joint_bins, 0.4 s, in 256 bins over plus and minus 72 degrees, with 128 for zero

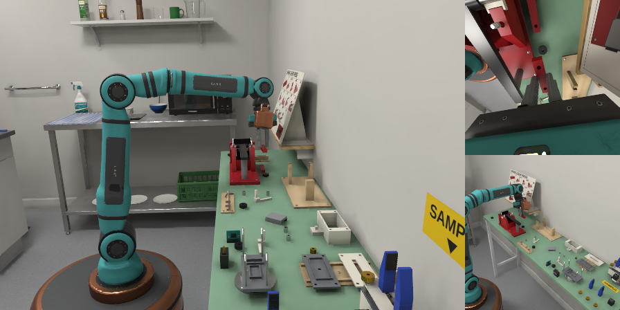R joints -26 2 95 -12 85 103, 627 220 141, 6 -21 -98, 97 23 1, 17. Camera 761 -1204 490, -17 95 -26, 98 17 -3

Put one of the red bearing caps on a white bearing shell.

114 130 121 129 137 144 0
